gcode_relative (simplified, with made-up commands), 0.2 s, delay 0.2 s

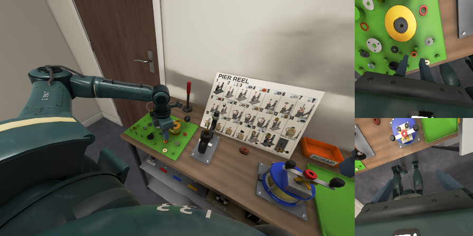R 317 -154 317, 0 0 -100, 0 -100 0, 110. L 372 332 55, 0 0 -100, -48 -88 0, 30. Base. Head 37 40. Camera 97 51 483, 61 46 -64, 60 -80 0

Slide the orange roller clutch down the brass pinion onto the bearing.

T2 G91 G1 X0.0 Y0.1 Z-16.6
